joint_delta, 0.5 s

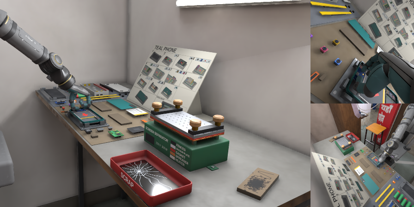R joints -59 -1 -41 130 -40 19 55, 446 98 19, 0 0 -100, 100 -4 0, 5, tips 15 26 90, 15 52 91, 5 36 62. Torso joints 397. Base. Camera 98 -946 353, 53 80 -26, 84 -54 4

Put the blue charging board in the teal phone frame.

R509477486501595485335501t500500500i499500501m500500500 B500500500
